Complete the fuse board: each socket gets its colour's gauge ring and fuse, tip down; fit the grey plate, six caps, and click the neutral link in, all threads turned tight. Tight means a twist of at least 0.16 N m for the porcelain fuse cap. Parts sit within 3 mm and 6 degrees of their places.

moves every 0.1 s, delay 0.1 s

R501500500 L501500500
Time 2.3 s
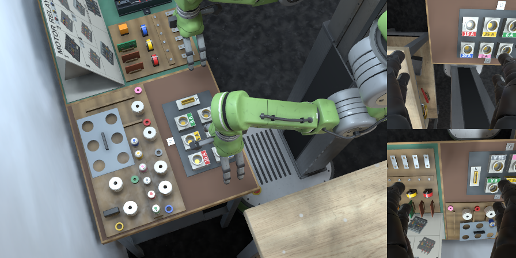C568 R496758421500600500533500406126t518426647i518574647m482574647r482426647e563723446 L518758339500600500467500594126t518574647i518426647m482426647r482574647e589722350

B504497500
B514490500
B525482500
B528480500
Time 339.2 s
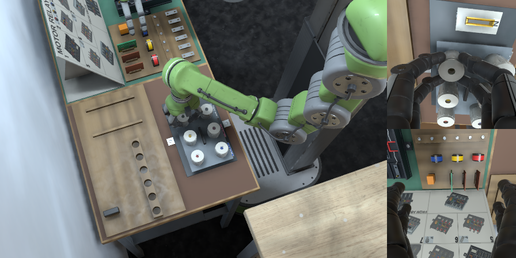C568 R453760451500600500533500406126t518426647i518574647m482574647r482426647e526722448 L492795380500600500592500539016t519516646i518484646m482484646r482516646e563753358

L501498500
L501497500
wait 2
L501497500500515500500
L501497500500532500500
L501498500500546501500
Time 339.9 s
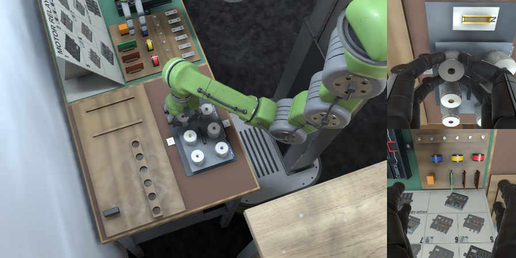C568 R453760451500600500533500406126t518426647i518574647m482574647r482426647e526722448 L492795380500600500599500517016t519516646i518484646m482484646r482516646e563753358

L501498500501554501500
L501497500500558500500t500489496m500515494
L501498500500560500500
L501498501500560500500
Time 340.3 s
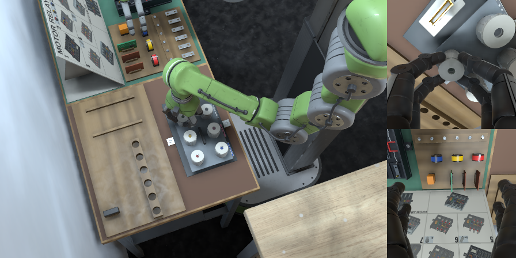C568 R453760451500600500533500406126t518426647i518574647m482574647r482426647e526722448 L492795380500600500579500438016t519516646i518484646m482484646r482516646e563752358

L501497500500559500500t499490496i500516494m500514495r500484494
L501498500500559500500
L501498500500560500500t499491496i500514494m500513495r500486494
L501498500500560501500i501513495m501512496r501487495
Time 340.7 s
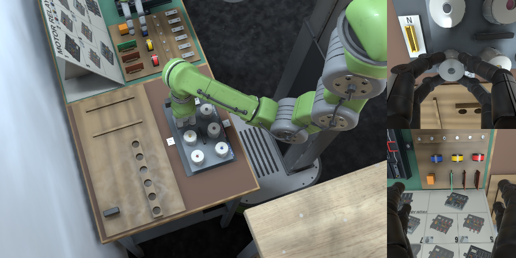C568 R453760451500600500533500406126t518426647i518574647m482574647r482426647e526722448 L492795380500600500503500400016t519516646i518484646m482484646r482516646e563751358

L501498500500559501500t499492497m501511496
L501498500500559500500i501513495m501511496r501488495
L501498500500560500500i501513495m501512495r501488495
L501498500500559500500r501488495
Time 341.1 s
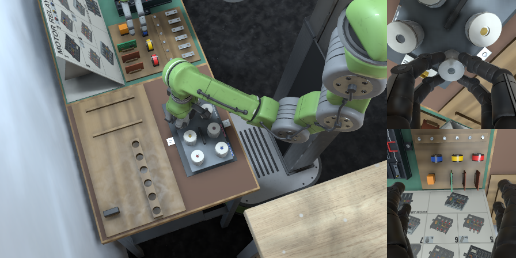C568 R453760451500600500533500406126t518426647i518574647m482574647r482426647e526722448 L492795380500600501425500434016t518516646i518484646m482484646r482516646e564750358

L501498500499559501500m501511496r501488496
L501498500500559501500
L501498500500560500500t500492497i501512496m501511496r501489496
L501498500500560500500
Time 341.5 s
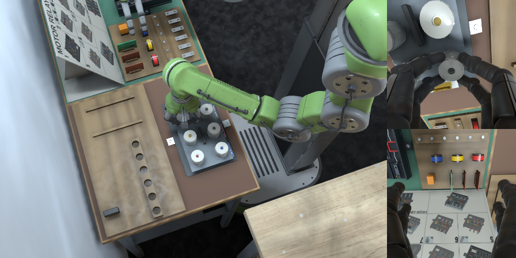C568 R453760451500600500533500406126t518426647i518574647m482574647r482426647e526722448 L492795380500600500401500516016t518516646i518484646m482484646r482516646e564748358

L501498500500558500500t500493497i501511496m501510496r501489496
L501498500500553501500i501511495m501510496r501490496
L501498500500545501500i501511496m501509497r501490496
L501498500500533500500t499494498i501511496m501509497r501490497
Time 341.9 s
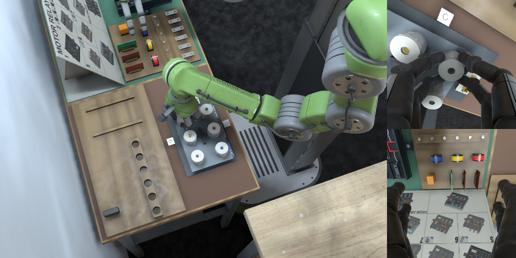C568 R453760451500600500533500406126t518426647i518574647m482574647r482426647e526722448 L492796380500600500441500581017t519516646i518483646m482484646r482516646e564746357

L501498500500524500500t499493497i501512495m501510496r501489495
L501498500500519500500
L501498500500517500500i501512496m501509497r501489496
L501498500500517501500i501512496m501509497r501489496
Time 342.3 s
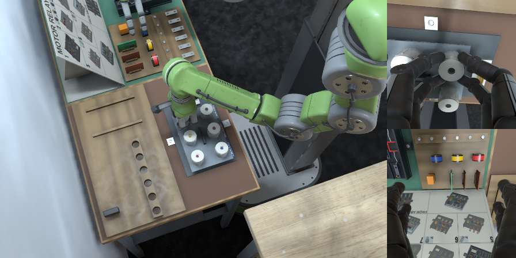C568 R453760451500600500533500406126t518426647i518574647m482574647r482426647e526722448 L492796380500600500468500595016t519515646i518483646m482484646r482516646e564745357

L501498500500517501500t499493497i501514494m501511495r501487495
L501498500500514500500i501514494m501511496r501487495
L501498500500509500500i501514494m501510496r501487495
L501498500500507500500i501514494m501510496r501487495
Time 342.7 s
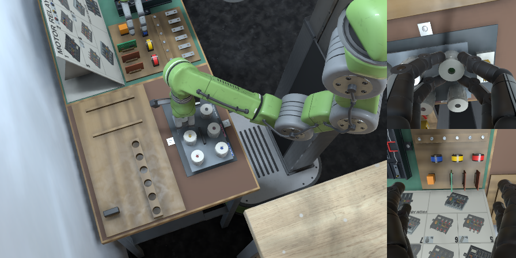C568 R453760451500600500533500406126t518426647i518574647m482574647r482426647e526722448 L492796380500600500487500599016t519515646i518484646m482485646r482516646e565745357

L501497500500507500500i501514495m501510496r501486495
L501497500500506500500i501514494m501510496r501486495
L501498500500507501500i501515494m501510496r501486495
L501498500500512501500i502515494m502510496r502486494
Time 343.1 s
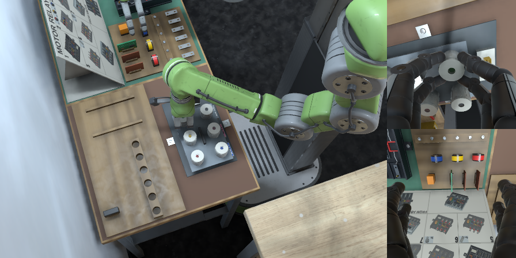C568 R453760451500600500533500406126t518426647i518574647m482574647r482426647e526722448 L492796380500600500495500600015t519515645i518483646m482485646r482516646e565744357

L501497500500515500500i502515494m502509496r502486494
L501499500500497500500i502514495m502508497r502486495
Li502514495m502507497r502487495
Li502514495m502507497r502488496
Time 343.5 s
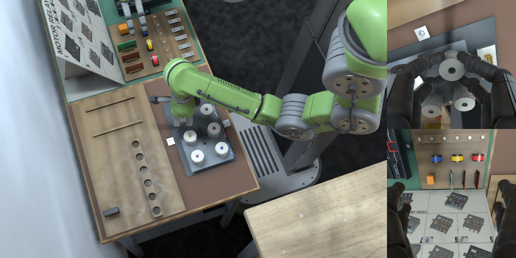C568 R453760451500600500533500406126t518426647i518574647m482574647r482426647e526722448 L492796380500600500497500600016t520515645i518483646m482486645r482515646e565744357

Li502514495m502508497r502488496
Li502514495m502508497r502488496
L501499500500502500500i502513495m502508497r502489496
L501499500500507500500i502513495m502507497r502489496
L501499500500512500500t498494498i502513495m502507497r502490496
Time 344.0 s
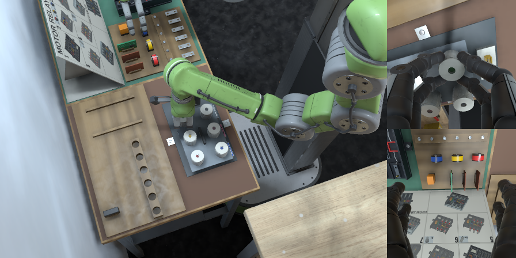C568 R453760451500600500533500406126t518426647i518574647m482574647r482426647e526722448 L492796380500600500501500600016t520515645i518483646m482486645r482515646e565744357

L501499500500509500500t498495498i503513495m503506497r503490496
Li503513495m503505498r503490496
Lt497497499i503512496m503504499r503491497
L501499500500500500500i503512496m503503499r503491497
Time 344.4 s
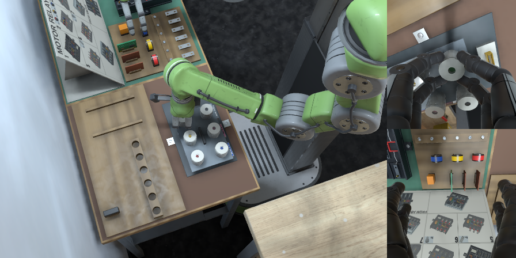C568 R453760451500600500533500406126t518426647i518574647m482574647r482426647e526722448 L492796380500600500508500600016t521514645i518482646m482487645r482516646e565744357

Li503512496m503503499r503491497
Li503512496m503503499r503491497
Li503512496m503503499r503491497
Li503512495m504503498r503491496
Lt499498499i502508498m502502499r502494498
Lt500499500i501502500m501501500r501499500
Lt500501500i500499500m500499500r500501500
Lt499502500i500499500m500498500r500501500
Lt499503500i500498500m500497500r500502500
Lt499503500i500498500m500497500r500503500
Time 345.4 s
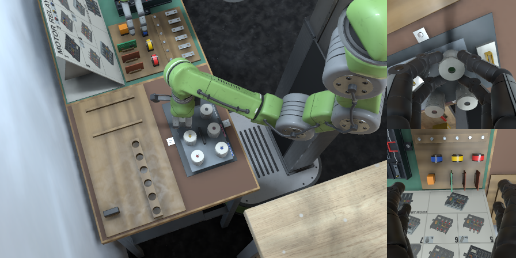C568 R453760451500600500533500406126t518426647i518574647m482574647r482426647e526722448 L492796380500600500507500600020t521516646i518480647m482485646r482517646e565744357

Lt499508500i500494499m500491500r500507500
Lt498509501i500494500m500490501r500507500
Lt498508501i500497500m500489501r500505500
Lt498503501m500496501
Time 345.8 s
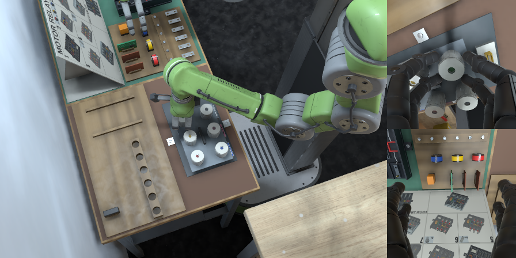C568 R453760451500600500533500406126t518426647i518574647m482574647r482426647e526722448 L492796380500600500508500600034t519525646i518475646m482476646r482524646e565744357

Lt499500500
Lm500502500
Lt500499500
Lm500501500
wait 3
L501500499
L501501499
hold
hold
L501494500
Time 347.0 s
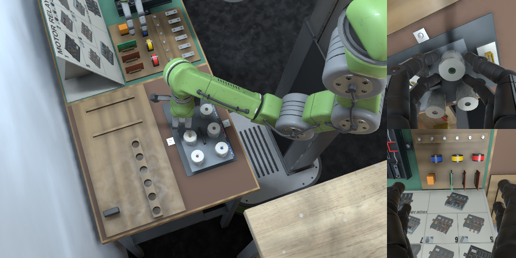C568 R453760451500600500533500406126t518426647i518574647m482574647r482426647e526722448 L492796380500600499508501600033t518525647i518475646m482476647r482525646e565744357

L502487499501499500500
L507480497501491500500
L515476495500481500500
L529481489500470500500
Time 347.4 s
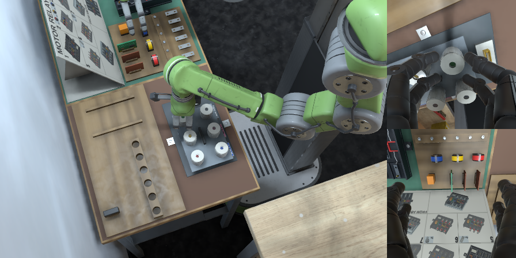C568 R453760451500600500533500406126t518426647i518574647m482574647r482426647e526722448 L494790379500600500499500600033t518525647i518475646m482476647r482525646e567742357

L541490484500463500500
L545500482500461500500
L541507484500464499500
L527511489500473499500
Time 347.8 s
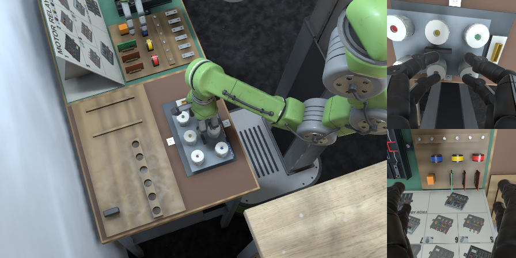C568 R453760451500600500533500406126t518426647i518574647m482574647r482426647e526722448 L510786373499600501449499586033t518525647i518475646m482476647r482525646e584744352

L513512494499484499500
L505508498499493499500
hold
hold
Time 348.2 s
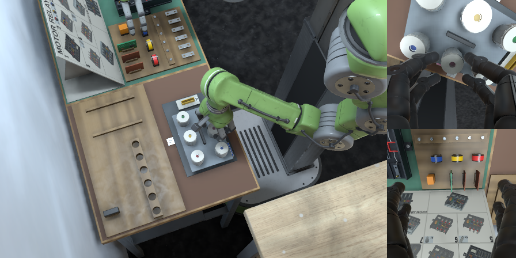C568 R453760451500600500533500406126t518426647i518574647m482574647r482426647e526722448 L515790370500600500432500573033t518525647i518475646m482476647r482525646e588745351

hold
L501506501501499500500
L501512501
L501513501
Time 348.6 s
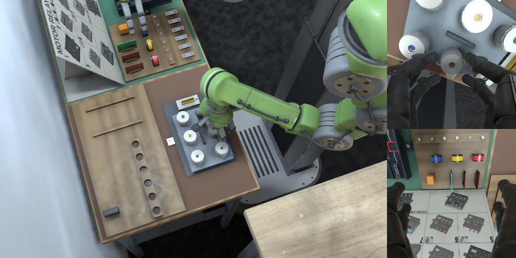C568 R453760451500600500533500406126t518426647i518574647m482574647r482426647e526722448 L515792370500600500431500573033t518525647i518475646m482476647r482525646e588746351

L501509500
L501504500
hold
hold
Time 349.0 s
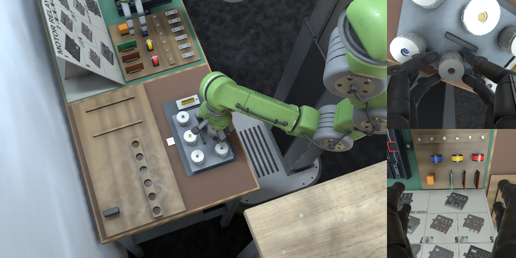C568 R453760451500600500533500406126t518426647i518574647m482574647r482426647e526722448 L515796371500600501431500573033t518525647i518475646m482476647r482525646e588746351

Lt500497500i500502500m500503500r500498500
Lt500495500i500504500m500505500r500496500
Lt500495500i500504500m500505500
Lt500495500i500504500m500505500r500496500
Lt500496500i500504500m500504500r500496500
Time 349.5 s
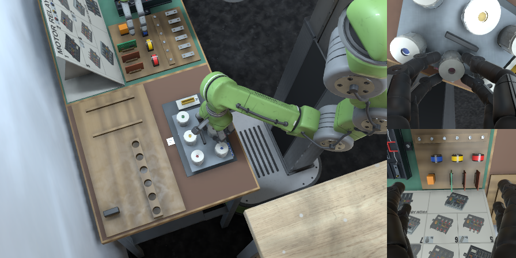C568 R453760451500600500533500406126t518426647i518574647m482574647r482426647e526722448 L515796371500600501431500573025t518520647i518479646m482480647r482522646e588746351

Li500504500r500496500
Lt500498499i500502500m500503499r500499500
Lt500494498i500506498m500508497r500494498
Lt500491496i500511496m500513495r500489496
Lt500490496i500513495m500514494r500487495
Lm500513495
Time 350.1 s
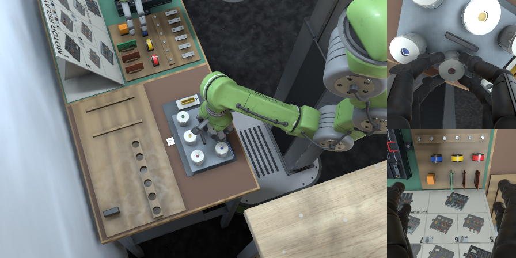C568 R453760451500600500533500406126t518426647i518574647m482574647r482426647e526722448 L515796371500600501431500573017t519516646i518483646m482484646r482517645e588746350

Li500510496m500512496r500490496
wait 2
L501499500500505500500
L501499500500511500500
L501499500500514500500
L501499500500514501500t499491497i500513495m500513495r500487496
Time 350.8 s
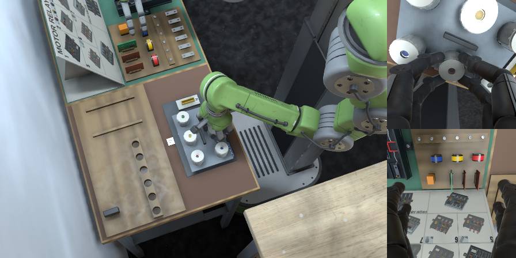C568 R453760451500600500533500406126t518426647i518574647m482574647r482426647e526722448 L515796371500600501439500579017t519516646i518483646m482485646r482517645e588746351

L500499500500514501500t499490496i500516494m500514494r500485494
L500499500500514500500t498489495i500517493m500516493r500484494
L500499500500514500500t498490496i500516494m500514494r500487495
L499499500500514500500t497492497i500514495m500511495r500489496
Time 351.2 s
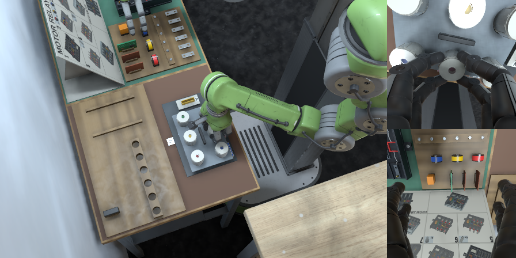C568 R453760451499600500533500406126t518426647i518574647m482574647r482426647e526722448 L515796371500600501455500589015t522514645i518483646m482488645r482515645e589745350

L500500500500498500500r500490496
Li500514495
hold
hold
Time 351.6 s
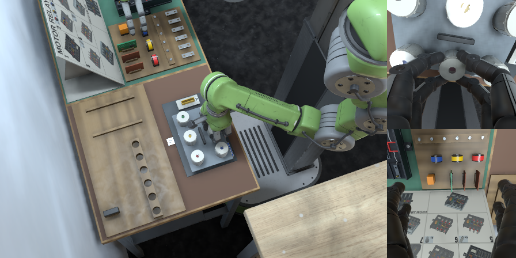C568 R453760451500600500533500406126t518426647i518574647m482574647r482426647e526722448 L515796371500600501455500589015t522514645i518483646m482488645r482514645e588745350

hold
Lt497493497i500513495m500510495
Lt497497498i500509497m500505497r500495498
Lt497504500i500500499m500495500r500504501
Lt498510501i500494501m500488501r500510502
Lt497511502i500493501m500487502r500511502
Lt497510501i500493501m500487502r500509501
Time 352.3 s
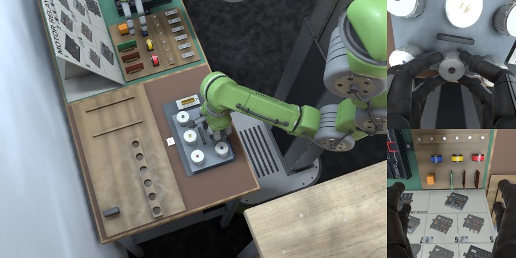C568 R453760451500600500533500406126t518426647i518574647m482574647r482426647e526722448 L515796371500600500455500589028t520522646i518478646m482480646r482522646e588745350

Lt498503501i500496501m500494501r500504501
Lt499500500i500499500m500499500r500501500
Lr500499500
hold
Lm500501500
hold
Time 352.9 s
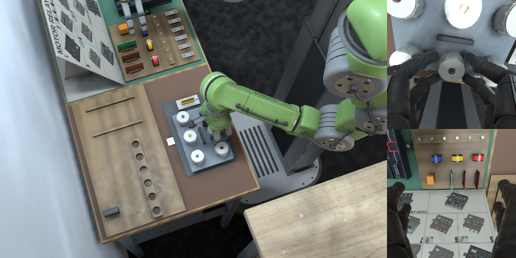C568 R453760451500600500533500406126t518426647i518574647m482574647r482426647e526722448 L515796371501600501455500589034t518525647i518475646m482475647r482525647e588745350

hold
L501491500500498501500t500498500i500501500m500501500
L499482498500494501500t500495499i500506499m500506499r500494499
L489478490499482500500t500498500i500502500m500502500r500498500
L476479480499469499500t500497499i500503499m500503499r500496499
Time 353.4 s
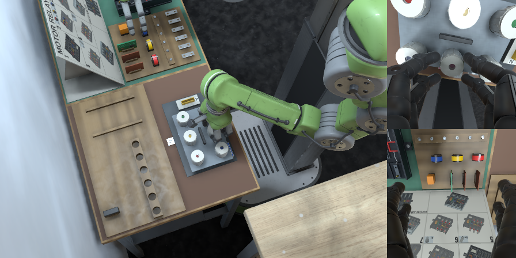C568 R453760451500600500533500406126t518426647i518574647m482574647r482426647e526722448 L513790369500600500445500583027t518522646i518478646m482478646r482522646e587744351

L463485471500457500500t500493498i500510497m500510497r500490497
L456493464500450500500t500498499i500503499m500503499r500497499
L453497461500447500500t500494499i500509498m500509498r500491498
L452499460499447500500t500504502i500495502m500495502r500505502
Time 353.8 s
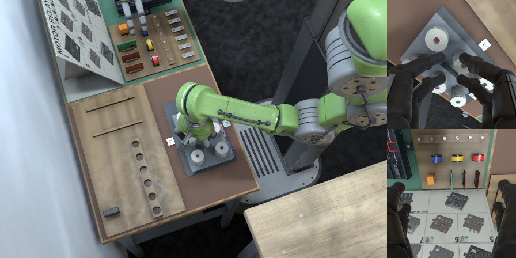C568 R453760451499600500533500406126t518426647i518574647m482574647r482426647e526723448 L495786355500600501404500528018t518518645i518484644m482484645r482516645e569745354

L453499461499447500500
L453499461499447501500
L453499461499447501500
L453499461499447501500
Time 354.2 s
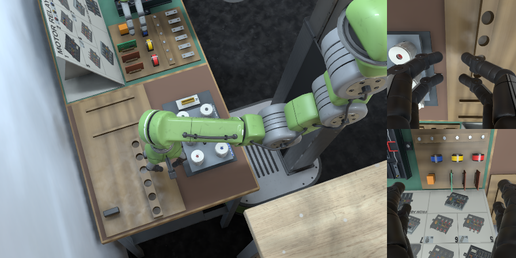C568 R453760451499600500533500406126t518426647i518574647m482574647r482426647e526723448 L475786338501600501412501452026t518521647i518479646m482480646r482520646e548744349

L453499461499447501500
L452499461499447501500
L453500461499447501500
L454502462499447501500
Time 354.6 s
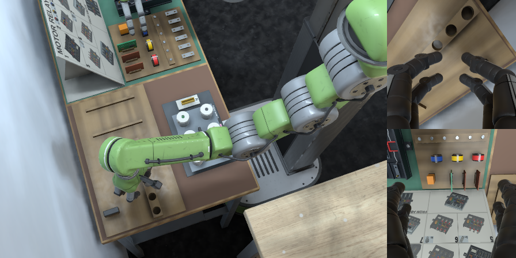C568 R453760451499600500533500406126t518426647i518574647m482574647r482426647e527723448 L454786321501600501472501404026t518521647i518479646m482479646r482521646e527736341

L460509467499452501500
L468516475499460502500
L482520486499475502500
L494519496499488502500
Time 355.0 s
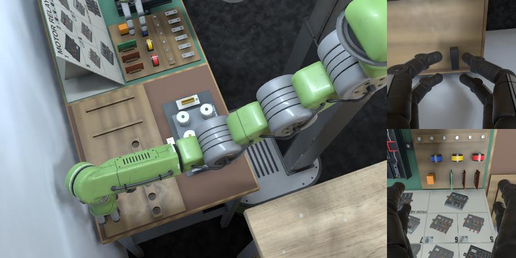C568 R453760451500600500533500406126t518426647i518574647m482574647r482426647e527722448 L440792310501600501529500404026t518521647i518479646m482479646r482521646e513723334

L500512501
hold
hold
hold
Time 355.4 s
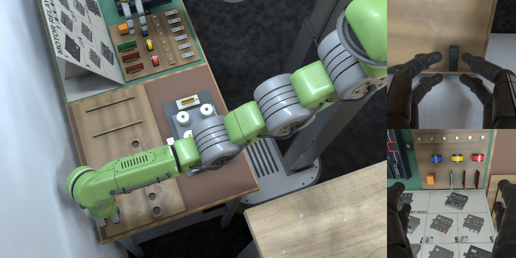C568 R453760451499600500533500406126t518426647i518574647m482574647r482426647e527722448 L440795310500600500532500405026t518521647i518479646m482479646r482521646e513724334

L501500501
hold
hold
L501499501
hold
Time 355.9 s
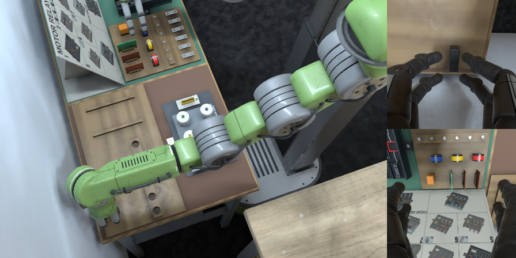C568 R453760451500600500533500406126t518426647i518574647m482574647r482426647e527722448 L440796310500600500532500405026t518521647i518479646m482479646r482521646e513724334

hold
hold
L504504499
L506508498
L506511498
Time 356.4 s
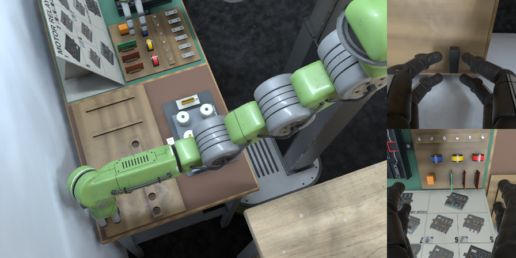C568 R453760451500600500533500406126t518426647i518574647m482574647r482426647e527722448 L441798310500600500532500405026t518521647i518479646m482479646r482521646e514725334

L503511498
L502509499
L501505500
hold
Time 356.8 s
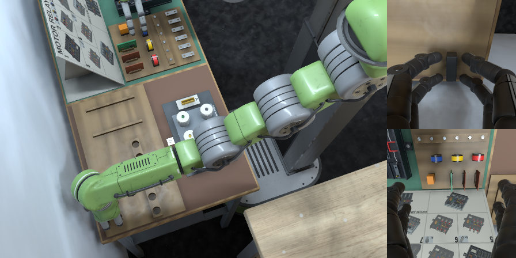C568 R453760451500600500533500406126t518426647i518574647m482574647r482426647e527722448 L441802310500600500532500405026t518521647i518479646m482479646r482521646e513724333

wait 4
L502499500
hold
hold
Lt500496500i500502500m500502500r500498500
Lt500494500i500508500m500504500r500495500
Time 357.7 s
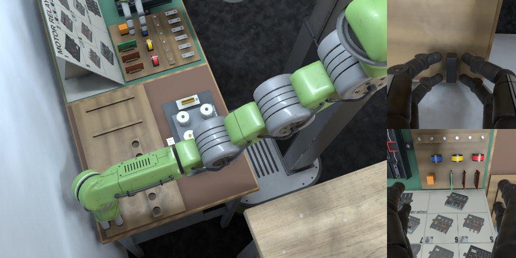C568 R453760451500600500533500406126t518426647i518574647m482574647r482426647e527722448 L441802310500600500532500405026t518521647i518479646m482479646r482521646e514724333

Li500504500m500504500
Lt500494500i500505500m500505500r500495500
Li500505500m500505500r500495500
hold
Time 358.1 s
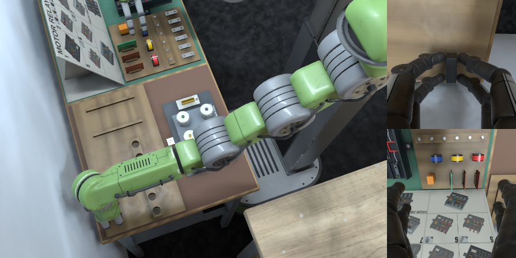C568 R453760451500600500533500406126t518426647i518574647m482574647r482426647e527722448 L441802310500600500532500405014t518514647i518484647m482484646r482515647e514724333

Lt500494497i500507497m500507497r500493497
Lt500482491i500522489m500522489r500478489
Lt500475486i500533481m500532482r500468481
L501498500t500478488i500530483m500529484r500471484
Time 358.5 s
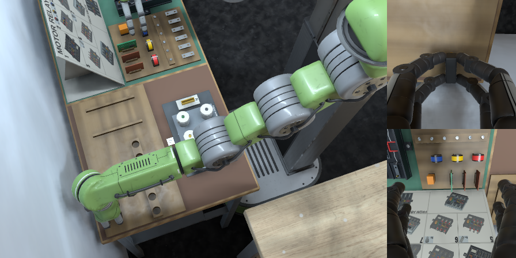C568 R453760451500600500533500406126t518426647i518574647m482574647r482426647e527722448 L441802310500600500532500405010t518512646i518486646m482486646r482513645e514724333

Li500531483m500529484
Lt500478488i500532481m500530483r500470483
L502499500t500477488i500533481m500531482
L502498500
L502491500m500532482r500469482
L501482500
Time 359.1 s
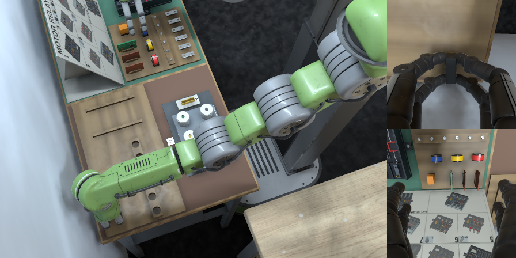C568 R453760451500600500533500406126t518426647i518574647m482574647r482426647e527722448 L441801310500600500532500405009t518512646i518486646m482487645r482512645e514725334

L501467500
L503456502
L510461514
L517473528
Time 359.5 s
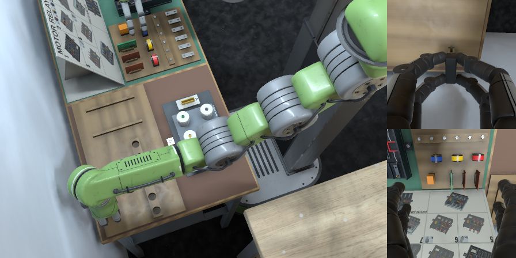C568 R453760451500600500533500406126t518426647i518574647m482574647r482426647e527722448 L442787310499600500532500405009t518512646i518486646m482487645r482512645e517728335

L525486542
L531493550
L534499554
L533500554
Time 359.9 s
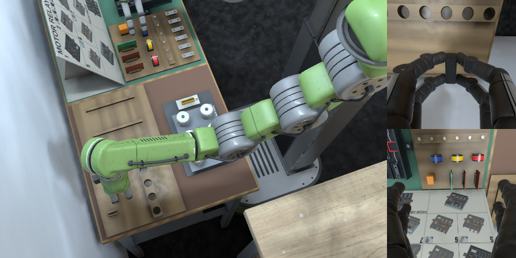C568 R453760451500600500533500406126t518426647i518574647m482574647r482426647e527722448 L453781328499600500532500405009t518512646i518486646m482487645r482512645e529738345

L533500554
L533500554
L533501554
L533501554
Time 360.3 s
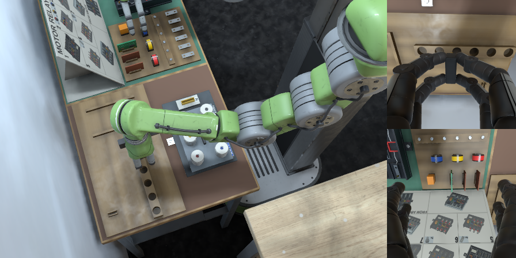C568 R453760451500600500533500406126t518426647i518574647m482574647r482426647e526722448 L467781351499600499532500405009t518512646i518486646m482487645r482512645e542744354

L534500554
L534500554
L533500554
L533501553
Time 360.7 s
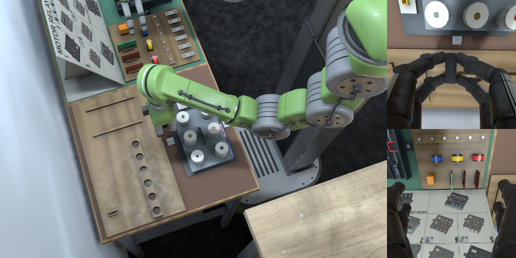C568 R453760451500600500533500406126t518426647i518574647m482574647r482426647e526722448 L481781374499600499532500405009t518512646i518486646m482487645r482512645e553747360

L533503552
L531508549
L522519535
L513529520
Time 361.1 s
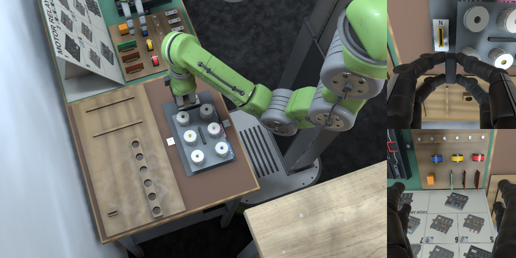C568 R453760451500600500533500406126t518426647i518574647m482574647r482426647e526722448 L494784395499600499532500405009t518512646i518486646m482487645r482512645e559750363

L506528509
L503521502
L502511500
hold
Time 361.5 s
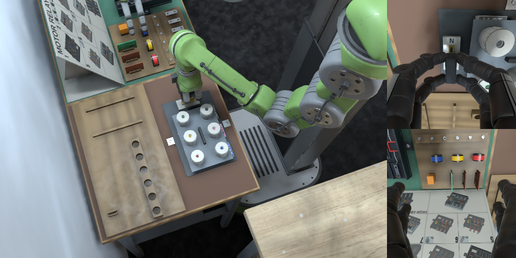C568 R453760451500600500533500406126t518426647i518574647m482574647r482426647e526722448 L496795398500600500532500405009t518512646i518486646m482487645r482512645e561752362

hold
Lm500531483r500470483
hold
hold
